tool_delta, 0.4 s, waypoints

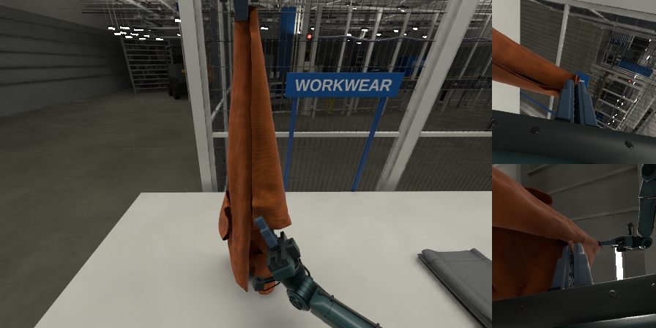R 35 335 339, -50 -79 34, -15 -31 -94, 3. L -7 -77 380, 1 47 88, 0 -88 47, 3. Base. Head 0 28. Camera 1456, 0 47 88, 100 0 0

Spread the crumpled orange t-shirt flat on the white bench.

R475508496516505509498 L511500502502498499497 B500500500
